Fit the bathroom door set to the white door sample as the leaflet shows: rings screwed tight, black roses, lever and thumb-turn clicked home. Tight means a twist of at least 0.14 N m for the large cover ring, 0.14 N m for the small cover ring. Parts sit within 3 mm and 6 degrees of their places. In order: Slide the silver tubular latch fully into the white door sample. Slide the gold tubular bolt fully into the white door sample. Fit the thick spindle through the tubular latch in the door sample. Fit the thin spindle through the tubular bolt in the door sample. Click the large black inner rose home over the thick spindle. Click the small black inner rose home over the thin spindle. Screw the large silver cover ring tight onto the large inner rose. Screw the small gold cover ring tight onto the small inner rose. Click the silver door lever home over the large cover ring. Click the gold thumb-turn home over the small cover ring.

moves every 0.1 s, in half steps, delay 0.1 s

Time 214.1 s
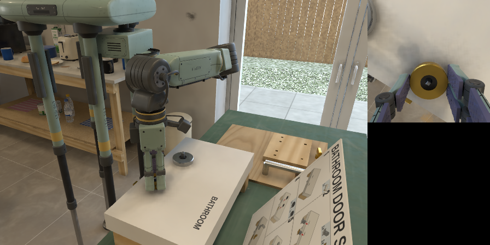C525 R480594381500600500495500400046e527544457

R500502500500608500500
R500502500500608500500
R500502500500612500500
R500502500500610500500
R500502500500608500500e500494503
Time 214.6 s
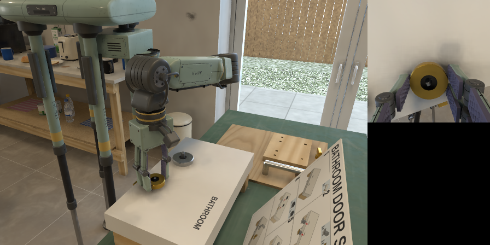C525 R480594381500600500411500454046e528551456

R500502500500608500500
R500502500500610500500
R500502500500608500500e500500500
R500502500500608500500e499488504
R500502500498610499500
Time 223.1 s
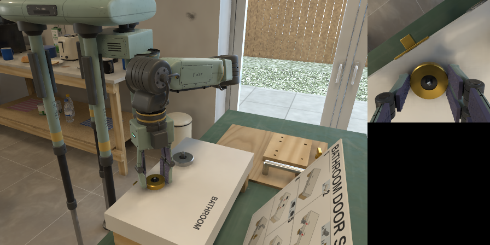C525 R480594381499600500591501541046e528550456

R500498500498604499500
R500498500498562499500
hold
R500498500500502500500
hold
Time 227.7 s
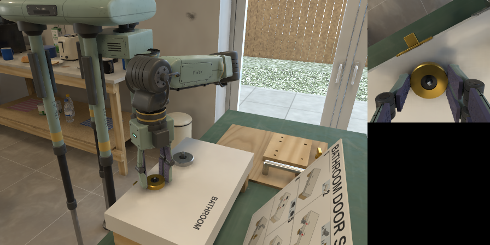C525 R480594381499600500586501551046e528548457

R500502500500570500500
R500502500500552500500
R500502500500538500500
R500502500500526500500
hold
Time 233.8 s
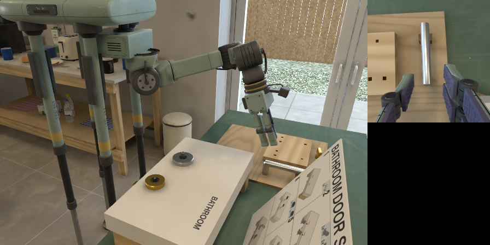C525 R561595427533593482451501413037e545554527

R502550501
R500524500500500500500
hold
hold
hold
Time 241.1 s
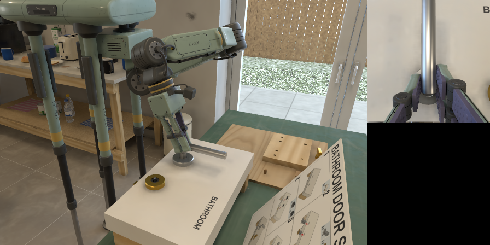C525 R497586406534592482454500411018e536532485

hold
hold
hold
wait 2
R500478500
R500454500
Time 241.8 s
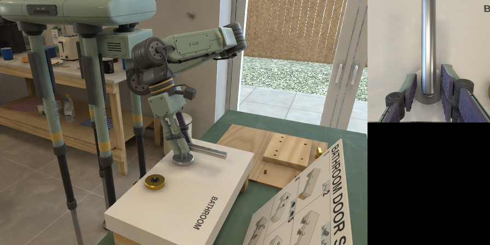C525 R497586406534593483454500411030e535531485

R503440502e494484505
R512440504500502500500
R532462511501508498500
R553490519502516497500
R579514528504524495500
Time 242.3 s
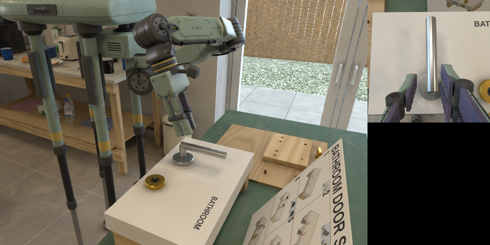C525 R502573407534592481450501413030e537530491

R600524537505530494500
R612528543506534492500
R612528543507534490500e525560591
R615528543510536490500
R617528544511536488500
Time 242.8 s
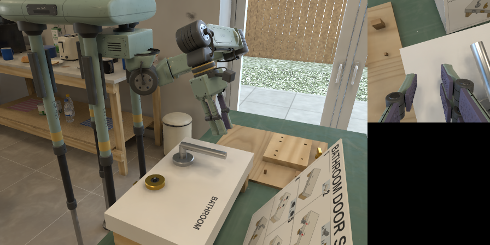C525 R530579418533591476427509432030e544545516

R617528544515534486500
R615528543516532485500
R613528542517532488500
R615528546518532489500
R614530545520534493500
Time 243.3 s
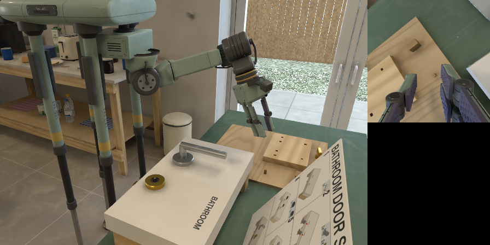C525 R562587430536591479412525461030e544553532

R615530543523534499500
R615528543523534509500
R612528543524534518500
R606528541525534523500
R599526538523534527500
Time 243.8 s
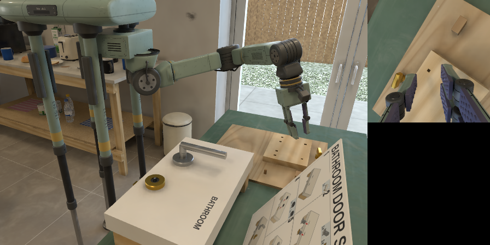C525 R591594442525596487403524493030e544556532

R589530534520532527500
R574536528515526524500
R545542516509516514500
R521544505505508506500
R506528499
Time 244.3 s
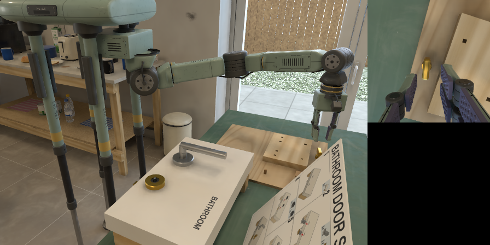C525 R612604451500600499402500520030e547559512

R501510498
hold
hold
R500500500492502501491
R500502500481504506500
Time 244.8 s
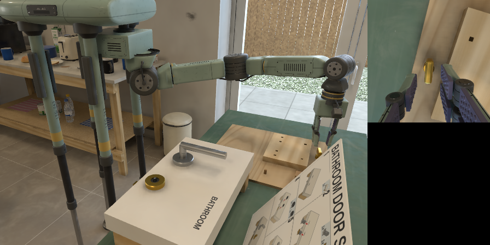C525 R613608451500600500402500521030e548560511

R502506501471504509500
R502508501466506509500
R499506502467506508500
R499506502471506506500
R500514500479504505500
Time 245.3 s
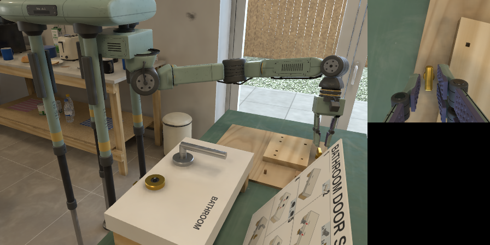C525 R613609451492596472404500526021e547569523

R502526501488502503500
R500532500
R500532500497500500479
R500520500
R500506500
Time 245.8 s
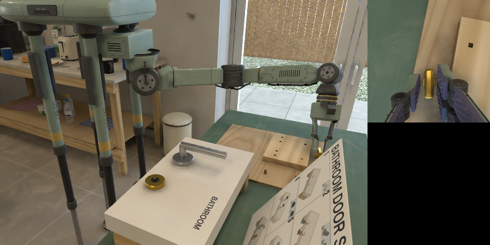C525 R613616451490593464404500528021e547574525

hold
hold
hold
hold
hold
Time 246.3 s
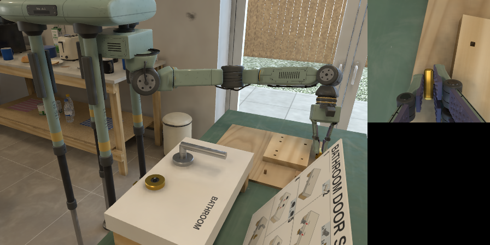C525 R613617451490593464404500528011e547574525

hold
hold
R498478499
R492454497501498498500
R472438487503490492500
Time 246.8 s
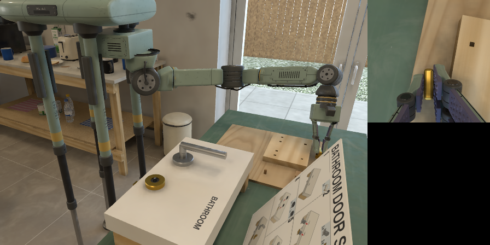C525 R613615451490593464404500528011e547573525

R452434474507482488500e490476540
R427442461509476482500e489476542
R409456452509470477500e487470540
R398462447508466476500
R398458447504466478500
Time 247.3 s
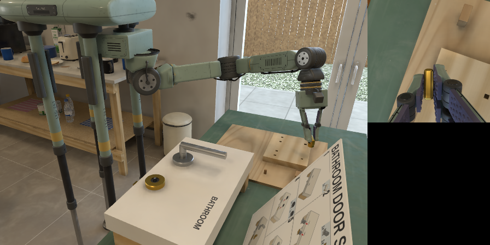C525 R595598441514595471402516506011e544563536

R396462445500466483500
R398460447497468488500
R396458445493470492500
R396458445491470496500
R399462445488472503500
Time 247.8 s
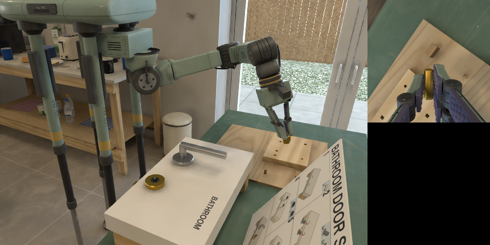C525 R569588428534591477407529479011e544552531

R399462445486472509500
R396460445486474512500
R398460447486474512500e496474432
R398462447486474512500
R398462447488474513500
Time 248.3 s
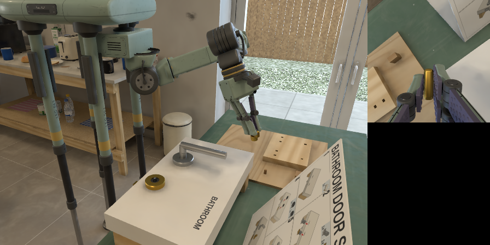C525 R538577412534591474415517450011e543540510

R398460447489474512500
R396460445490472510500
R402462447493472510500
R409466452494474508500e467476411
R423472460496480505500e474500414
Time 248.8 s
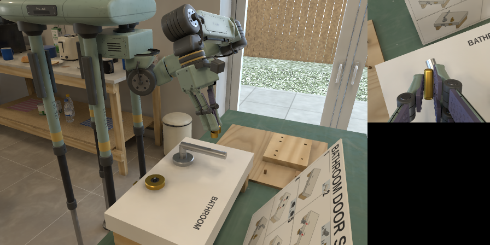C525 R513567398532591475428506430011e536530491

R441478469499484504500e473496433
R453482475499486504500e472486454
R457486478499488502500e470482460
R443494470499484502500e461482449
R427504464498480503500
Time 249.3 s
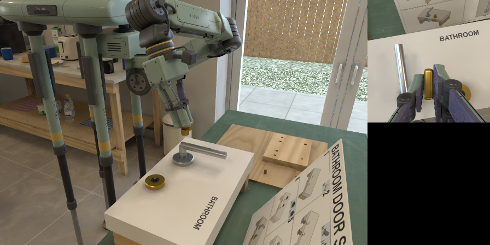C525 R496561390532592479440502420011e528527473

R429528465499480502500
R440558470499484502500
R464580481499490502500
R484588491499496502500
R494574498
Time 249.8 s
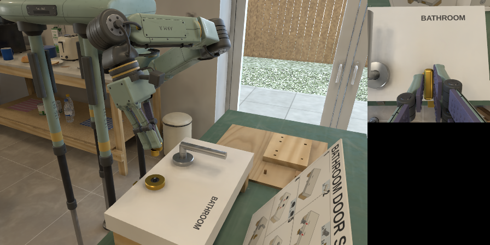C525 R479575381534593483455501411011e519530458

R497550500499500502500
R500526500
R500508500
hold
hold
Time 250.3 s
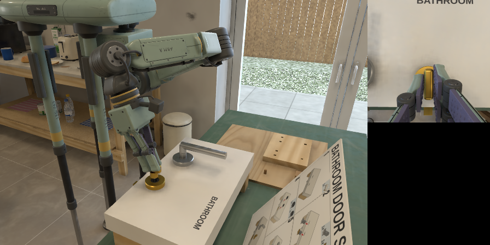C525 R479584381533593483455500411011e521532457

R503504500
R503512500
R501514498
R500512500
R500512500
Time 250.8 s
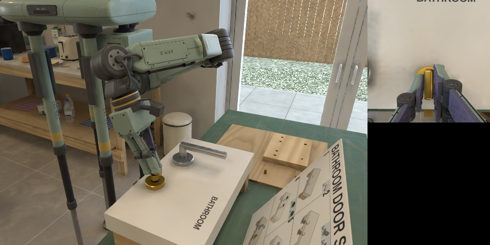C525 R479587381534593483455500411011e521533457

R500514500
R501520498e505516494
R501526498502500501500
hold
R503526500
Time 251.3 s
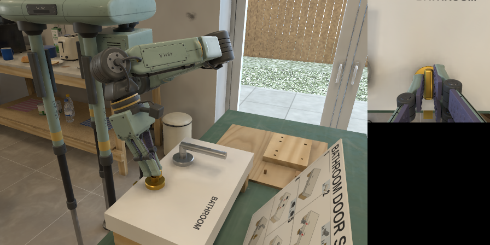C525 R479588381534592482455500411011e521535456

hold
hold
R503532500
R503536500
hold
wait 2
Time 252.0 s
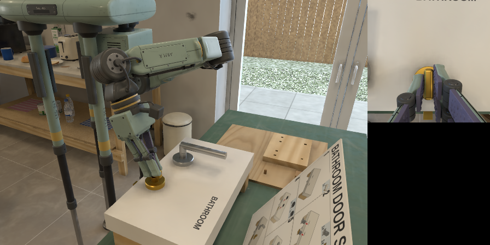C525 R479588381535592482455499411011e522535456

R501524498
R500514500
R500506500
R500498500
hold
hold
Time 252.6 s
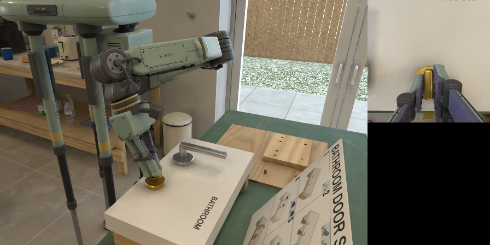C525 R479588381534592483455500411011e521534456

R500498500502500501512
R500500500
hold
hold
hold
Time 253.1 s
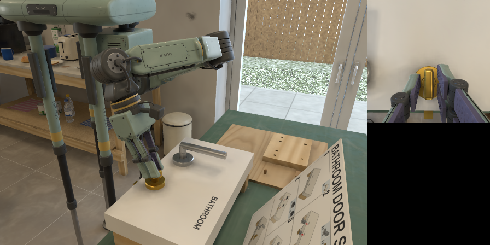C525 R479588381534593483455500411023e521534456

hold
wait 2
R500482500500500500527
R499458502
R492436504
R484422508498500499540
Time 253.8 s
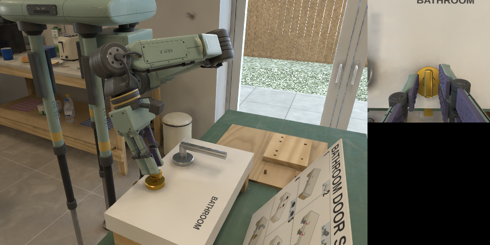C525 R479582381534593483455501411031e520531457

R472426514498500496540
R464434518496500495537
R468450516496498495500
R477468511
R486484505500500497500
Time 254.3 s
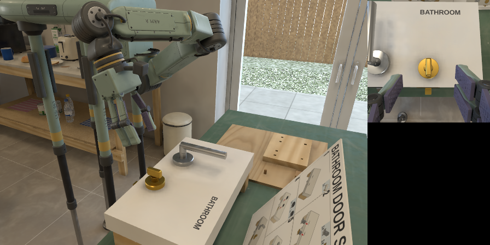C525 R472565385537591481455500411070e514523458

hold
hold
hold
hold
hold
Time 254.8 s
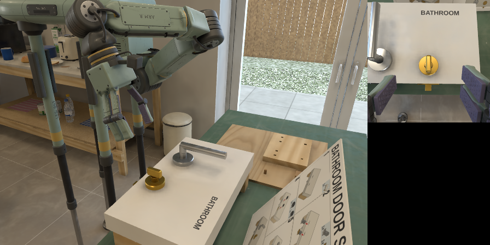C525 R470563385538591481455500411080e513521458

hold
hold
hold
hold
hold
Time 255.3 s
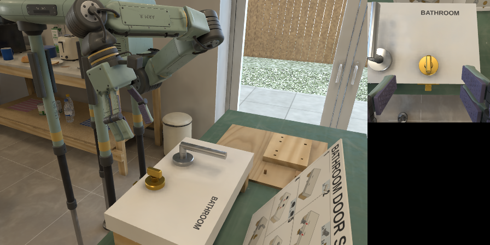C525 R470563385538591481455500411080e513521458

done
